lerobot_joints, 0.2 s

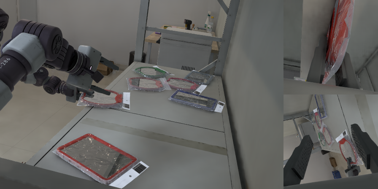R joints 74 14 -59 112 -61 -34 4, 534 160 239, 45 75 -47, -10 -49 -87, 70. L joints -34 23 51 92 -41 32 -64, 342 531 9, 100 -9 -1, 1 0 100, 15. Torso joints 640. Camera 766 -591 517, -16 91 -37, 97 22 12
{"right_j1.pos": 73.5, "right_j2.pos": 14.4, "right_j3.pos": -58.9, "right_j4.pos": 111.7, "right_j5.pos": -60.9, "right_j6.pos": -33.6, "right_j7.pos": 3.6, "right_grip.pos": 67, "left_j1.pos": -34.5, "left_j2.pos": 22.9, "left_j3.pos": 51.3, "left_j4.pos": 92.4, "left_j5.pos": -41.2, "left_j6.pos": 31.6, "left_j7.pos": -64.2, "left_grip.pos": 14, "t1.pos": 639.6}

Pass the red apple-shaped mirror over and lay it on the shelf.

{"right_j1.pos": 73.5, "right_j2.pos": 14.4, "right_j3.pos": -58.9, "right_j4.pos": 111.7, "right_j5.pos": -60.9, "right_j6.pos": -33.6, "right_j7.pos": 3.6, "right_grip.pos": 67, "left_j1.pos": -35.0, "left_j2.pos": 22.8, "left_j3.pos": 52.7, "left_j4.pos": 94.9, "left_j5.pos": -41.3, "left_j6.pos": 30.3, "left_j7.pos": -62.3, "left_grip.pos": 0, "t1.pos": 639.7}
